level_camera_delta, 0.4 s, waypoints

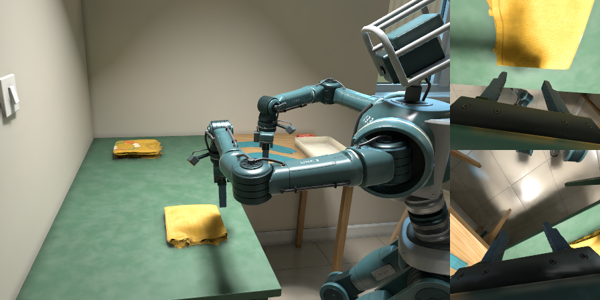R 160 481 1276, 1 100 0, -13 0 -99, 70. L 7 506 1030, 6 100 2, -4 -1 100, 70. Base. Camera 616, 1 33 95, 100 -3 0

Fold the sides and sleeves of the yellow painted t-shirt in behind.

R500500500 L436527505501483486500
